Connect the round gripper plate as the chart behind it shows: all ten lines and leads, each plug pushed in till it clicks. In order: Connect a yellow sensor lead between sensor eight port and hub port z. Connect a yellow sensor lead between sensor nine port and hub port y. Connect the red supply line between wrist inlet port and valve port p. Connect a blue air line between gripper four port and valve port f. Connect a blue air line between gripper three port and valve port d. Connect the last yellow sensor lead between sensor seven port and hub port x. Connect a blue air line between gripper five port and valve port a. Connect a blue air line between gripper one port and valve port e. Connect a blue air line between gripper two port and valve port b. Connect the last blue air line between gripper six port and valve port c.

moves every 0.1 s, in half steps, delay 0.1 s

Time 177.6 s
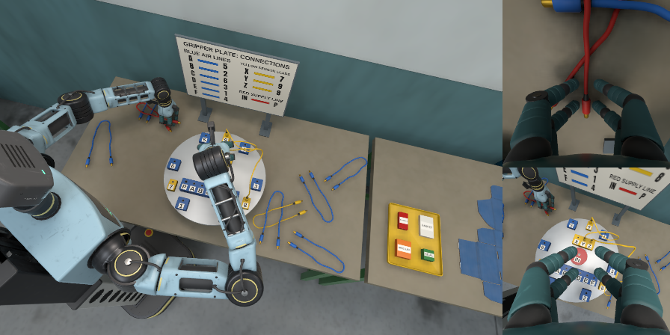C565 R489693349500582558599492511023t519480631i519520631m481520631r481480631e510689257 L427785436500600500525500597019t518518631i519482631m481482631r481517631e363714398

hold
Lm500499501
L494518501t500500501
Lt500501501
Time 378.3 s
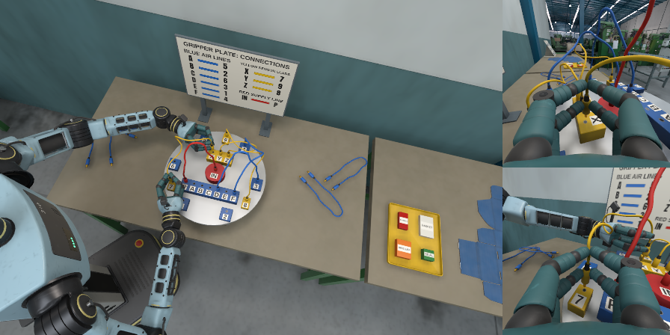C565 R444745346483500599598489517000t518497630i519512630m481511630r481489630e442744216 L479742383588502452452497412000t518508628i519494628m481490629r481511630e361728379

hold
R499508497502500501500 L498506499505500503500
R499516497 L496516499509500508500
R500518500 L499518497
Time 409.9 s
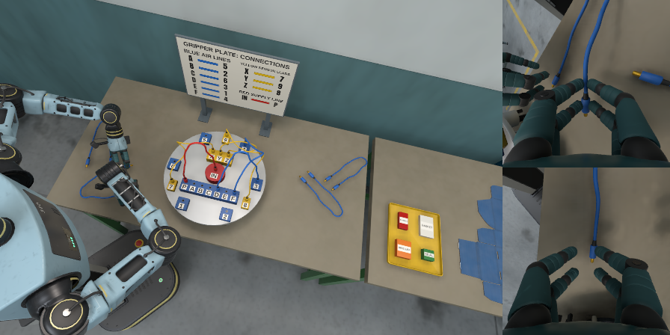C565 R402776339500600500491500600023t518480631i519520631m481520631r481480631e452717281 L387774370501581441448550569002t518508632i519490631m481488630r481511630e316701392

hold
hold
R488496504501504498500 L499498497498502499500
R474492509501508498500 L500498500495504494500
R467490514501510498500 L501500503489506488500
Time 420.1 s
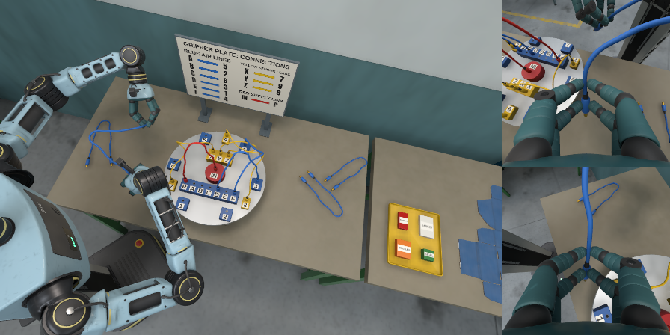C565 R423720336448576540561499580002t518493631i519512631m481505627r481495627e470718249 L427715390518567428402506480002t518508632i519490631m481488630r481510630e350695397

R583420484533546537500t501520489i500471484m500482490r500517490 L573450531465432491500
R587434486536546532500t501517492i500477489m500488494r500512494 L573458531465430484500e473510501
R587448489537548528500t501513494i500482492m500493497r500506497 L573464528466428479500e463518501
R588460492539548524500t501509497i500488496m500499500r500501500 L572474525469428474500e452526499
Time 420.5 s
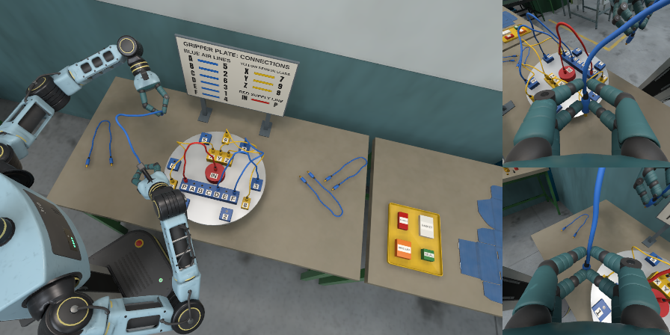C565 R438706334450554568580499559003t518493631i519513631m481506628r481495627e470722233 L441706395550550430418502443002t518508632i519490631m481488630r481510630e347697397

R587472494540548523500t500507497i500490496m500501500r500499500 L572482522470428470500e447534496
R586490498543548519500 L571498520475428466500
R581510502542548516500t500509496i500488495m500498499r500502499 L571516517479428464500
R569542508540546513500i500486495m500496499r500503499 L564546512483430464500
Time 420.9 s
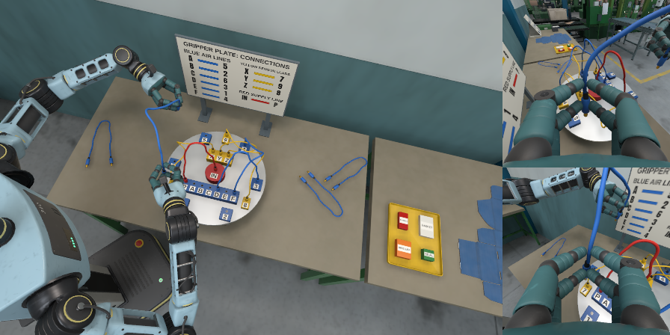C565 R453701334467529590594500534003t518494631i519513631m481508628r481493628e462729220 L455703400583528452449500414002t518508632i519490632m481488630r481510630e339703396

R558572515538544509500t501510495i500485494m500495498r500505498 L554576505488436465500
R540600520532536503500t501511495i500484494m500494498r500506498 L540604501491446470500
R526618522526528498500t501512495i500482493m500493497r500507497 L528622497497458476500
R512628525518518491500t500513494i500481492m500492496r500508497 L518634498500470483500
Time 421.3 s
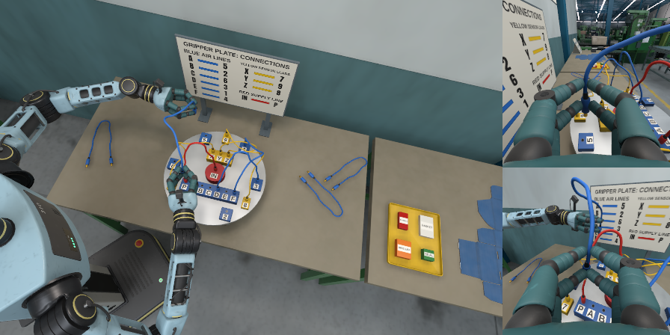C565 R463713338488507599599499512003t518494631i519513632m481507628r481494628e449739214 L465716402598508482482500402002t518508632i519490632m481488631r481510630e337716391

R505628525513510487500t500511495i500483493m500494498r500505498 L511636498501478488500
R500618524507506490500t500508497i500489496m500499500r500500501 L511624498
R498600521 L512604496
R497572515499502497500i500488495m500498499r500501499 L511576495e531540458
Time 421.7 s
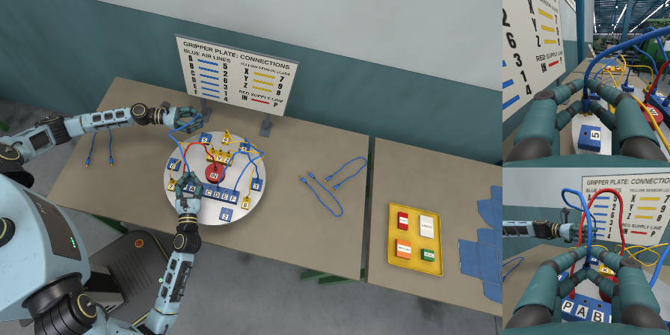C565 R464734342494500600600493506003t518494632i519513632m481507629r481494629e440745217 L468738402600501494494500400002t518508632i519490632m481488631r481510630e342734378

R496548507t500510496i500486494m500496498r500504498 L505550496500498500500e521522473
R497526501i500484494m500495498r500505498 L499526497e512510486
Rt500511495i500483493m500494497r500506497 L498510499e506504495
Rt500512494i500481492m500492497r500507497 Le503502499
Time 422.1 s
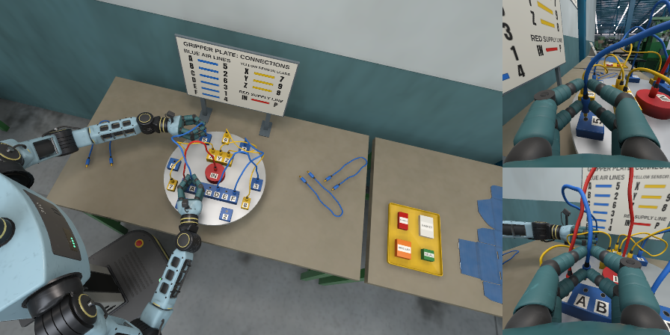C565 R464743344495500600600492505003t518494632i519514632m481507629r481494629e437747218 L469747402600501494494500400002t518508632i519490632m481488631r481510630e345737374

Rt500513493i500480491m500491496r500508496
Rr500509496
Ri500479491m500490496
Rt500510495i500485494m500496498r500503498
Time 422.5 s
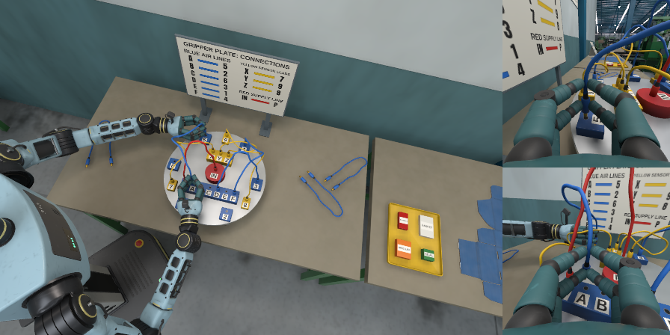C565 R464743344495501600600492505003t518494632i519513632m481506629r481494628e437747218 L469747402600501495495500400002t518508632i519490632m481488631r481510630e345737374

Rt500508497i500488496m500499500r500501500
L498496499
Rt500509496i500487495m500498499r500502499
Rt500510495i500485494m500496498r500504498
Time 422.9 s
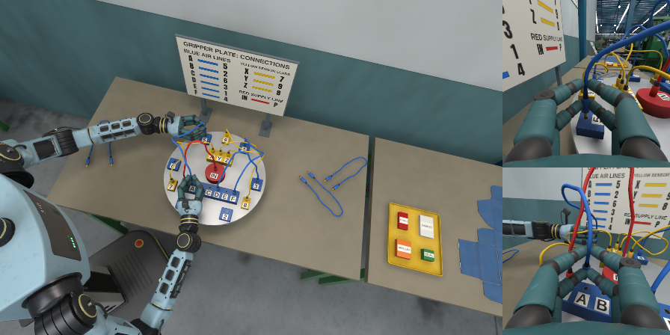C565 R464743344495501600600492505003t518494632i519514632m481507629r481493629e437747218 L469747402600501495495500400002t518508632i519490632m481488631r481510630e344737375

Rm500495498r500505498 L498498499
Rt500511495i500483493m500494497r500506498
Rt500512495i500482493m500493497r500507497
Rt500513494i500481492m500492496r500508496
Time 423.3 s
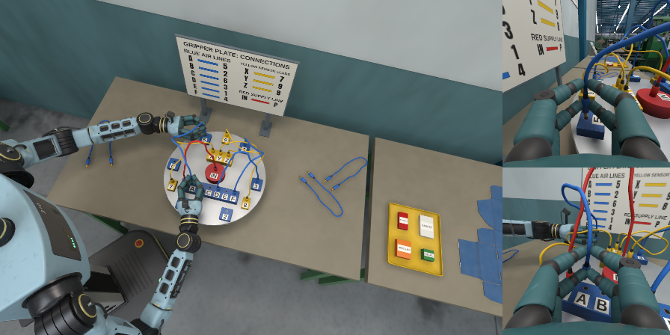C565 R464743344495501600600492505003t518494632i519513632m481507629r481494629e437747218 L469747402600501495495500400002t518508632i519490632m481488631r481510630e344737375

Rt500510496i500486495m500497499r500503499
Rt500509496i500487495m500498499r500501499
hold
hold
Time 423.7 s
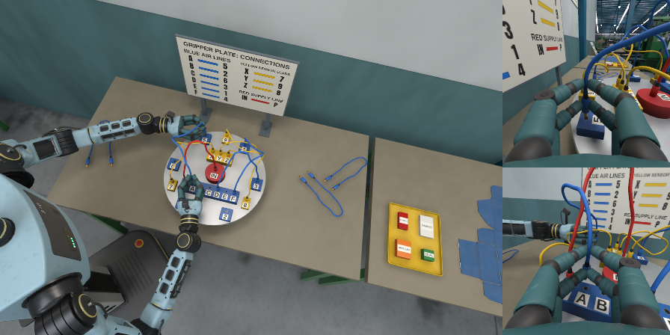C565 R464743344495501600600492505003t518494632i519514632m481507629r481494629e437747218 L469747402600501495495500400002t518508632i519490632m481488631r481510630e344737375

hold
Ri500486495m500497499r500503499
Rt500510495i500485494m500495498r500505498
Rt500511495i500484494
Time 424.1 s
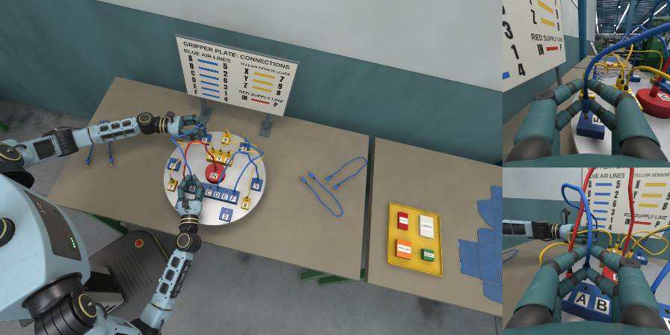C565 R464743344495501600600492505003t518494632i519514632m481507629r481494628e437747218 L469747402600501495495500400002t518508632i519490632m481488631r481510630e344737375

Rt500509496i500487495m500498499r500502499
hold
hold
Ri500486495m500497499
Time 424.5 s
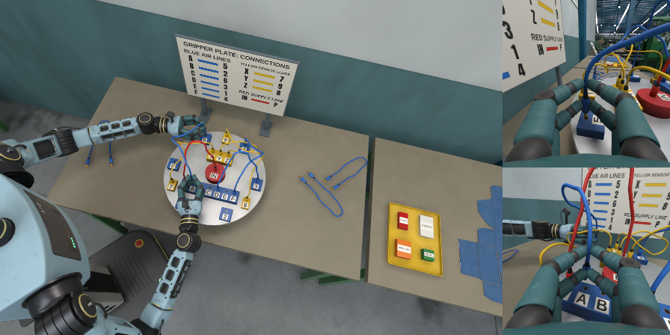C565 R464743344495501600600492505003t518494632i519514632m481507629r481493628e437747218 L469747402600501495495500400002t518508632i519490632m481488631r481510630e344737375

Rt500510495i500485494m500496498r500504498
Rt500511495i500484493m500494498r500505498
Rt500510496i500486495m500496499r500503499
Rt500508496i500487495m500501501r500500501
Rm500510502r500490502
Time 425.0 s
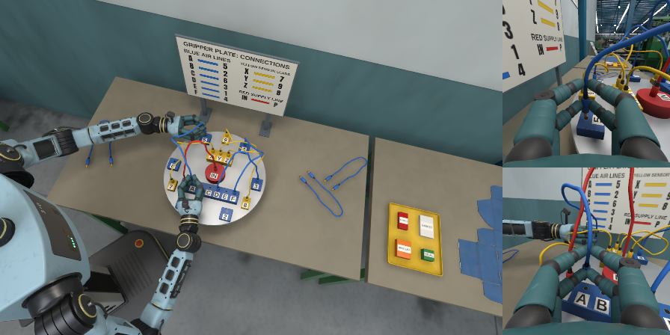C565 R464743344495501600600492505003t518494632i519514632m481507629r481493629e437747218 L469747402600501495495500400002t518508632i519490632m481488631r481510630e344737375

hold
Rm500509501r500491501
Rm500509501r500494501
Rm500509501
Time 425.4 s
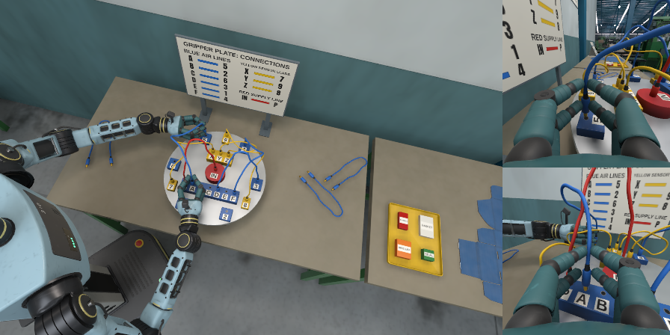C565 R464743344495501600600492505003t518494632i519514632m481517631r481484630e437747218 L469747402600501495495500400002t518508632i519490632m481488631r481510630e344737375

Rm500503501
Rm500499500
hold
hold
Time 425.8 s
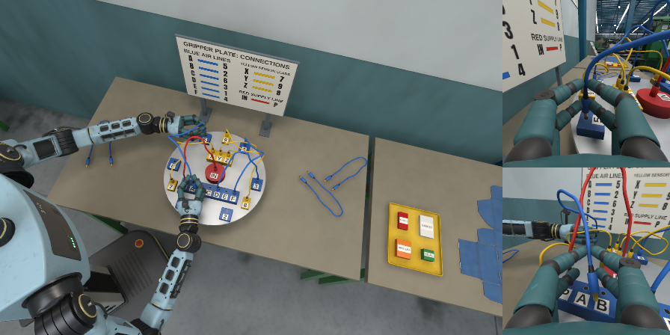C565 R464743344495501600600492505003t518494632i519514632m481520631r481482631e437747218 L469747402600501495495500400002t518508632i519490632m481488631r481510630e344737375

Rm500506500
hold
hold
hold
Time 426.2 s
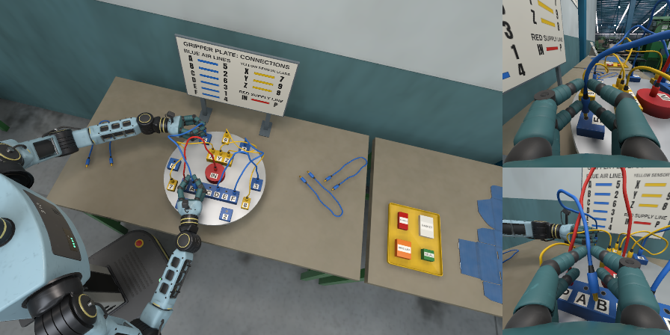C565 R464743344495501600600492505003t518494632i519514632m481525631r481482631e437747218 L469747402600501495495500400002t518508632i519490632m481488631r481510630e344737375

hold
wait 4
R498498499494500498500
R499498497486500495500
R499496494478502493500
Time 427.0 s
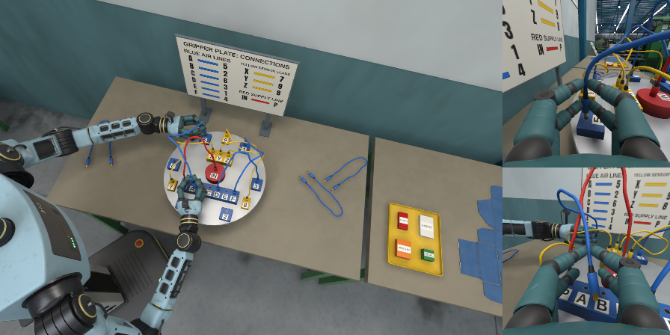C565 R464743344495503600600492505003t518494632i519514632m481526631r481482631e440746217 L469747402600501495495500400002t518508632i519490632m481488631r481510630e344737375

R500492493471502490500
R500490493466502489500
R502492494463504490500
R502492494466504489500
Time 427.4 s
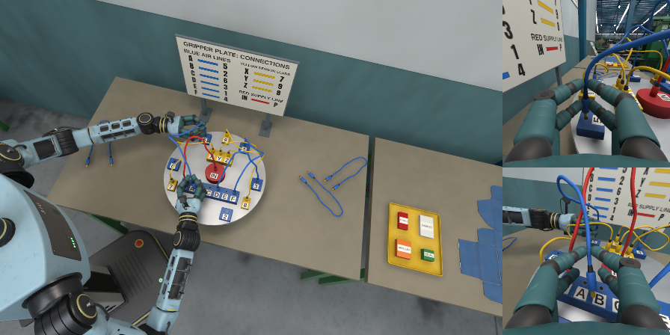C565 R464743343496520598599487506003t518494632i519514632m481526631r481482631e446742216 L469747402600501495495500400002t518508632i519490632m481488631r481510630e344737375

R502494494470504491500
R501494496477502494500
R499496497485502494500
R499496497
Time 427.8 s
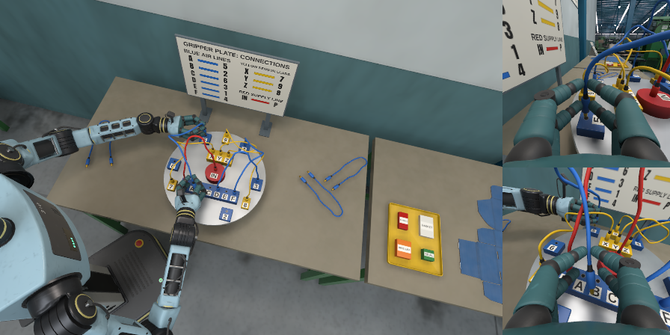C565 R464742342500537593598483507003t518494632i519514632m481526631r481482631e448742219 L469747402600501495495500400002t518508632i519490632m481488631r481510630e344737375

hold
hold
hold
R498498499491502499500
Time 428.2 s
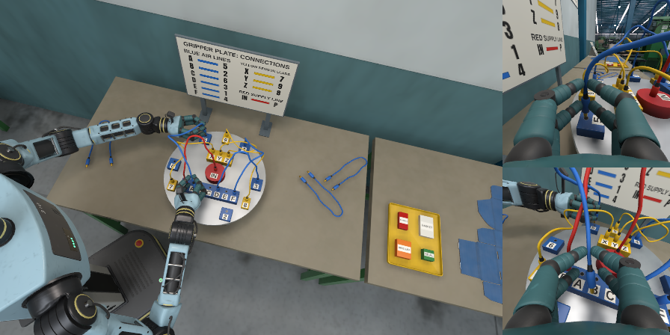C565 R465742342501539592598482507003t518494632i519514632m481526631r481482631e448742220 L469747402600501495495500400002t518508632i519490632m481488631r481510630e344737375

R499496497483502496500
R497494498479502495500
R497496498481502496500
R499496497488502497500
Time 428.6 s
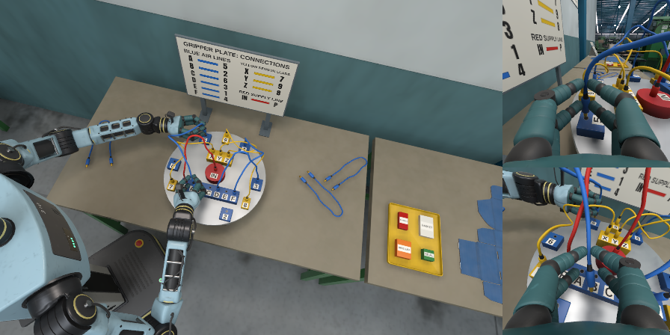C565 R464742342503549587598481508003t518494632i519514632m481526631r481482631e450741223 L469747402600501495495500400002t518508632i519490632m481488631r481510630e344737375

hold
R499498497
hold
hold
Rt500502499i500497499m500494500r500505500
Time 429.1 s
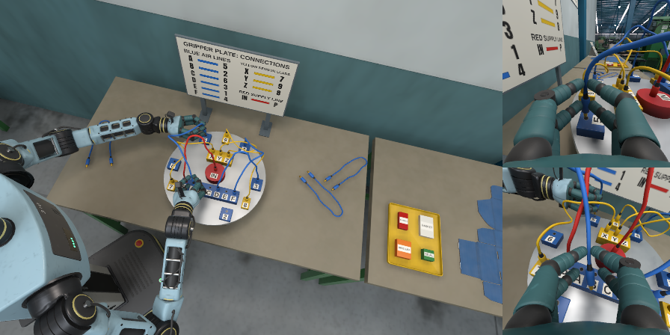C565 R465741342504551586598480508003t518494632i519514632m481526631r481482631e451741224 L469747402600501495495500400002t518508632i519490632m481488631r481510630e344737375

hold
Rm500494500
Rm500494500r500505500
Rm500494500r500505500
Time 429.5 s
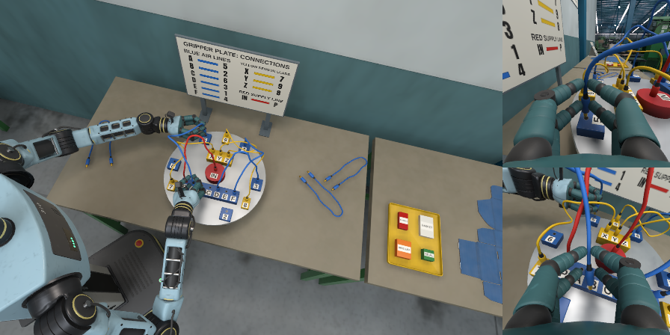C565 R465741342504551586598480508003t518494632i519514632m481519631r481487631e451741224 L469747402600501495495500400002t518508632i519490632m481488631r481510630e344737375

Rm500494500r500505500
Rm500494500r500505500
Rt500507497i500489496m500491497r500508497
Rt500516492i500475488m500478490r500521489
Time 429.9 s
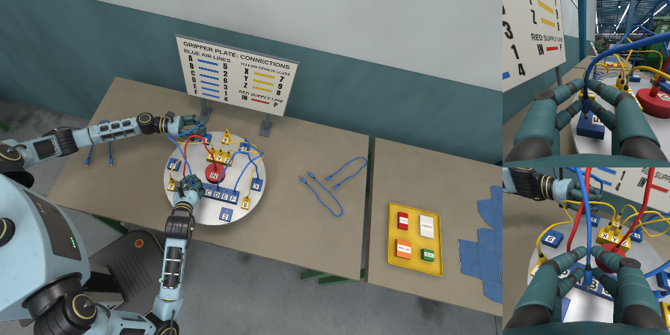C565 R465741342504551586598480508003t518494632i519514632m481516632r481490632e451741224 L469747402600501495495500400002t518508632i519490632m481488631r481510630e344737375

Rt500523486i500465478m500467480r500531479
Rt500525485i500463476m500466479r500533478
hold
Rr500531479
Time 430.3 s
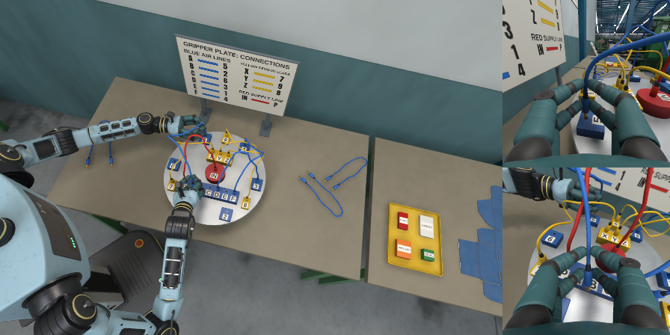C565 R465741342504551586598480508002t518494632i519513632m481514631r481491631e451741224 L469747402600501495495500400002t518508632i519490632m481488631r481510630e344737375

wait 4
R499500502509500504500
R498500503519498508500
R497502505531498514500
R498504506541496518500
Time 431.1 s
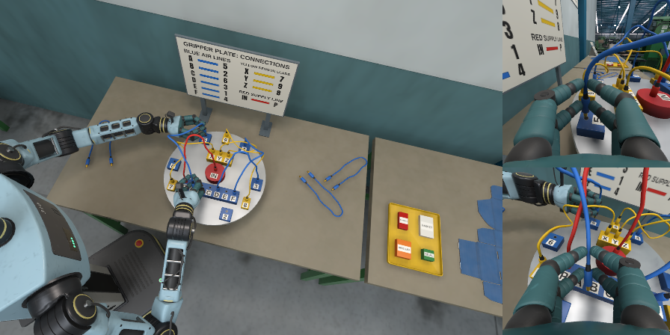C565 R464741343501542591598484507002t518494632i519513632m481514631r481491631e448742222 L469747402600501495495500400002t518508632i519490632m481488631r481510630e344737375

R497504508550496519500e481502468
R497506508551498520500
R500506507548500518500
R503508507542500516500
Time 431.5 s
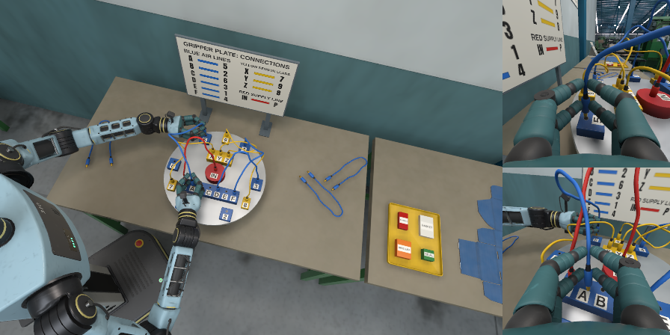C565 R463742345495514599600494506002t518494632i519513632m481514631r481491631e446742217 L469747402600501495495500400002t518508632i519490632m481488631r481510630e345737374

R504506505530502513500
R502502504522502510500
hold
R498500499506500502500
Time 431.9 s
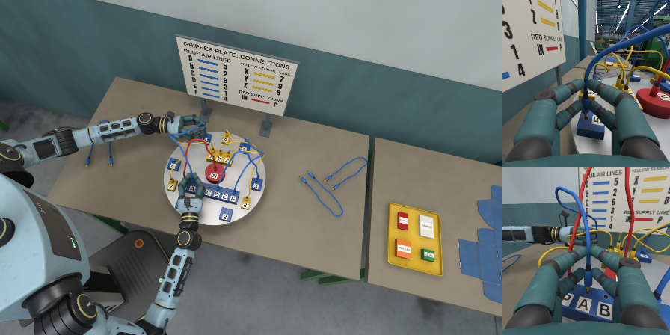C565 R464742346495499600600500505002t518494632i519513632m481514631r481491631e440746219 L469747402600501495495500400002t518508632i519490632m481488631r481510630e345737374

R498498499503500499500
hold
hold
R498506496 L497504498499500497500
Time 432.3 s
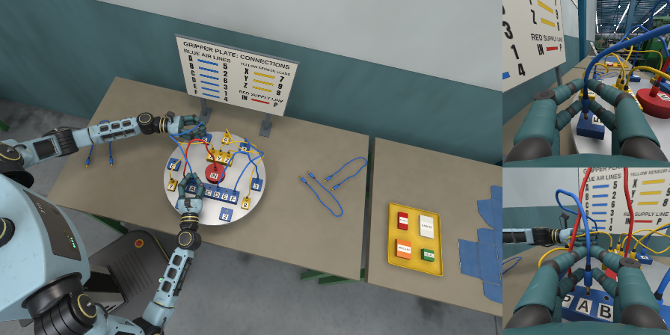C565 R464742346495498600600500505002t518494632i519513632m481514631r481491631e439746219 L469747402600501495495500400002t518508632i519490632m481488631r481510630e345737374

R498512496502500501500 L495508497
R498516499 L498512496499500497500
R498514503 L504510498
R499510509 L507510497
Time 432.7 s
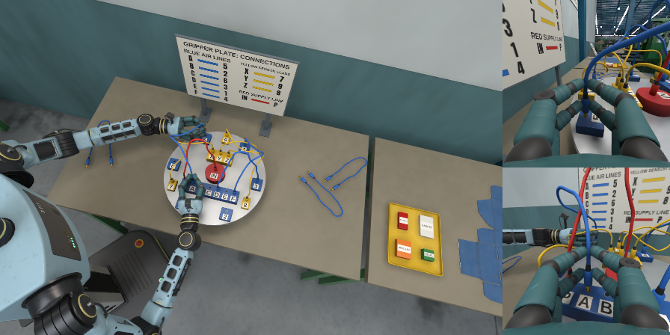C565 R464745346495497600600500505002t518494632i519513632m481514631r481491631e437748220 L470749402600499494494500400002t518508632i519490632m481488631r481510630e345739373

R499510509 L508508498
L504506498
R497504501 L502504497
R499508497 L499506497
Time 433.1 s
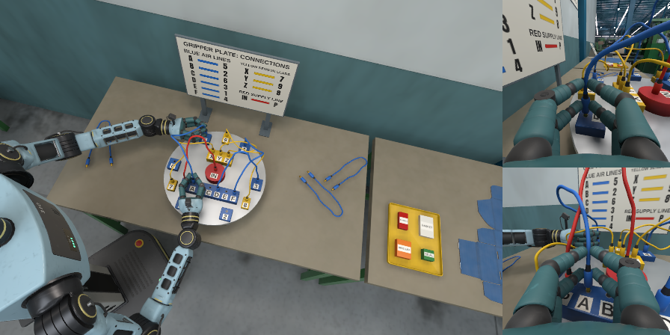C565 R464746347495497600600500505002t518494632i519513632m481514631r481492630e436748222 L470750402600499495495500400002t518508632i519490632m481488631r481510630e347739372

R499512497 L499510497
hold
L500508500
Lm500532480r500469480
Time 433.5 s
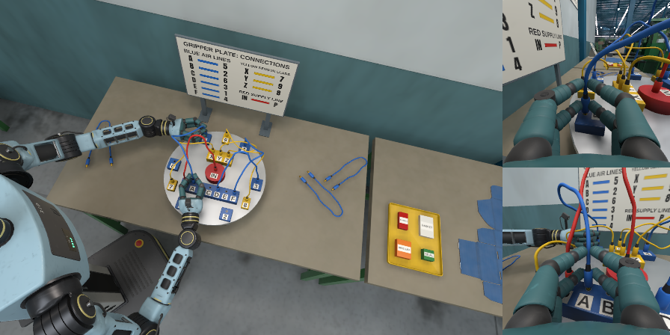C565 R464747347495497600600500505002t518494632i519513632m481514631r481492630e435749222 L470751402600499495495500400002t518508632i519490632m481488631r481510630e347739371

hold
hold
R499512494 L501510498
R500518493 L501518498
R500524493 L501524498
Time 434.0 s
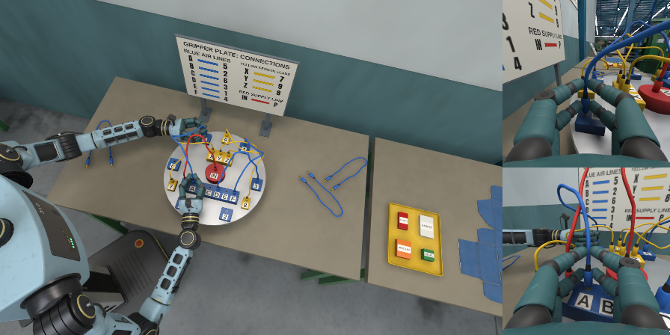C565 R464747347495496600600500505002t518494632i519513632m481514631r481492630e434749223 L470751402600499494494500400002t518508632i519490632m481488631r481510630e348740371

R500528493 L501526498
R501526496
L503518499
hold
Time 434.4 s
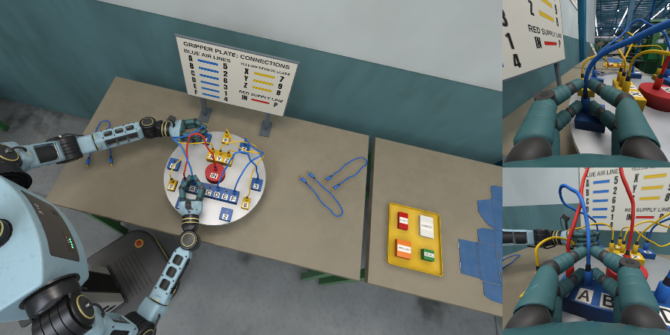C565 R464749346495496600600499505002t518494632i519513632m481514631r481492630e433750223 L470753402600498495495501400002t518508632i519490632m481488631r481510630e349740370

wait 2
R501516498t501522486i500466479m500470482r500528482 L503516499t500477487i500532480m500529483r500472483
R501514498t501509494i500480490m500482492r500514492 L503514499t500489494i500518490m500517492r500484492
R501512498t501494498i500497497m500497498r500498499 L503512499t500503498i500500498m500502499r500501499
R502510497t500489500i500504499m500502500r500491501 L503510499t500508499i500494499m500496500r500507500
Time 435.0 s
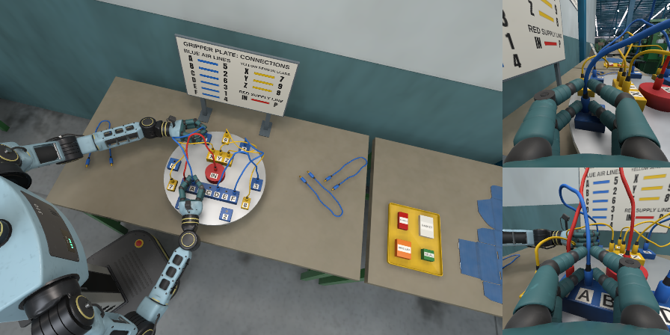C565 R464749346495496600600499505003t518493631i519513632m481515631r481492630e433750223 L470753402600498495495501400003t518508631i519489632m481487631r481510630e349740370

R502506497t500489501i500505500m500502500r500491501 L502506501t500509500i500493500r500507501
R501498496t500492501i500507501m500502500r500491501 L498498499i500493500m500496500r500507501
R498494484t500498500i500503500m500501500r500497500 L485496497i500497500
R497494472i500501500r500498500 L472496498t501500500i500499500m500499500r500505501
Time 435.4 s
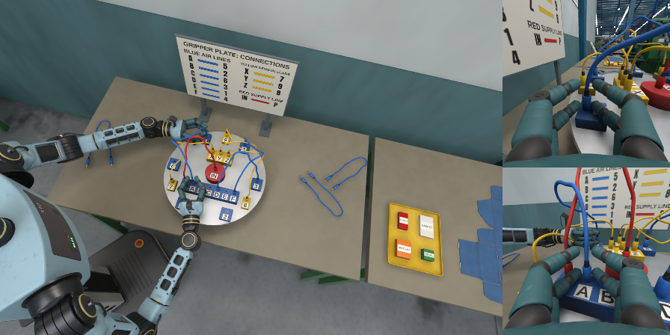C565 R464750346495497600600500505018t519482631i519517631m481517631r481484631e433749222 L470754402600500495495500400018t518517631i519483631m481483631r481516631e348740370

R500492450 L449494504t500499500
R501486431e493484439 L428490509m500501500e434496508
R505468411 L400478519r500499500e409486513
R505444404r500501500 L382462524500500500500r500497500e391474515
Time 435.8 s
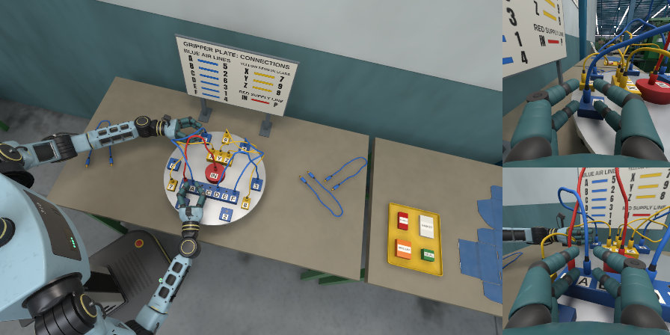C565 R465748337495498600600500505018t518483631i519517631m481517631r481483631e432747211 L461753403600500495495500400017t518517631i519483631m481483631r481520631e336740371

R509416419494496501500 L391430522499500504500e389452528
R514396444486494503500 L418402514499500512500e401422546
R518390474478492504500 L456382504499498519500
R522394493475492505500 L486376495499498523500
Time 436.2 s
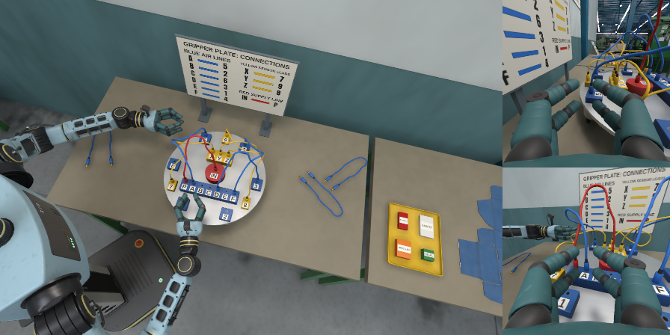C565 R467734324493503600600501507018t518483631i519517631m481517631r481483631e444732197 L443740407600505496496499400017t518516631i519483631m481483631r481517631e318727379

R523408501475492505500 L502386489500498522500
R519422504478494504500 L504400491498498521500
R515434503481494504500 L503414492498496518500
R513442502482496502500 L503424495498496518500
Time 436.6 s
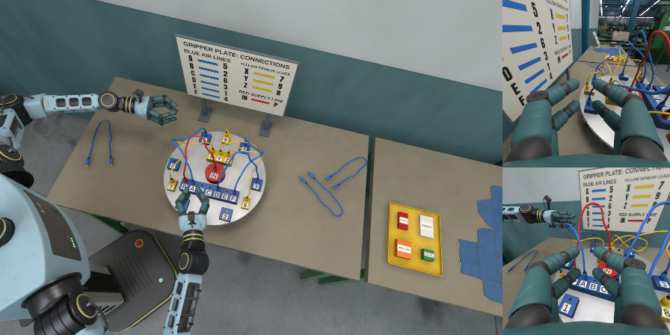C565 R470719324488518598599506511018t518483631i519517631m481517631r481484631e459716197 L444721405598518497497498400017t518516631i519483631m481483631r481517631e315701391

R512446501482498502500 L507430493499496519500
R510448500480498501500 L511432491500494524500
R509444494477500501500 L519428486501490530500
R506438487474502499500 L524422482503484538500e554478520
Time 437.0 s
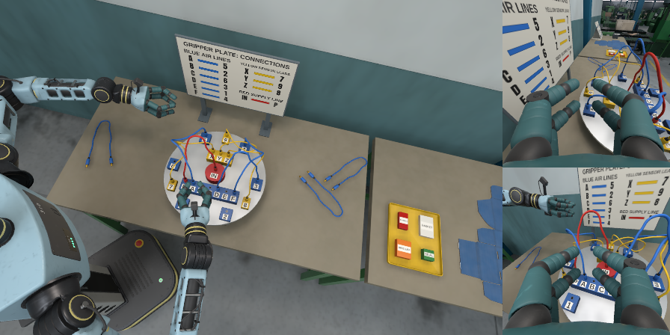C565 R472709324486529595599508512018t518483631i519517631m481517631r481484631e465710200 L446710404595531499500498400017t518516631i519483631m481483631r481517631e318692394

R504434476470506499500 L529418479503478546500e585476524
R501432467466512496500 L532418474504472554500e618466525
R496436456465516495500 L536428469502466562500
R493442449465520495500 L538438465501462566500
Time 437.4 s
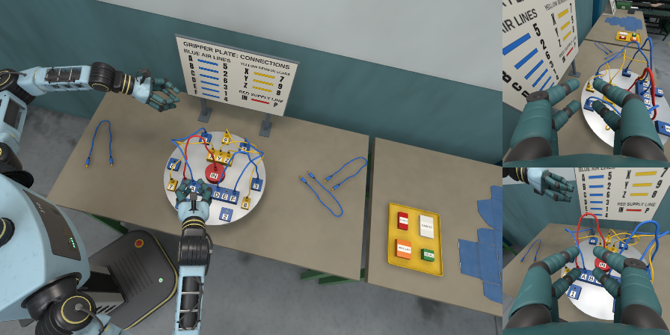C565 R473698320491547588599509506018t518483631i519517631m481517631r481484631e470703203 L451697401582556512513502401017t518516631i519483631m481483631r481517631e336687398

R492454451469520496500 L534452465500466560500
R492466458476516496500 L526466469501472549500
R494480474485510497500 L515482479500482532500
hold
